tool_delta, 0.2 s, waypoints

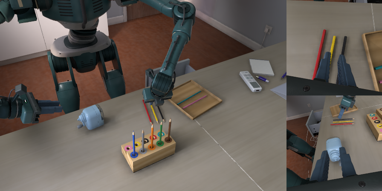R -300 589 630, 76 42 50, 54 1 -84, 22. L 46 715 794, -10 87 49, 97 -2 23, 16. Base. Camera 762, 0 65 76, 100 0 0

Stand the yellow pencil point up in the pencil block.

R500500500 L492494520500500500500 B500500500
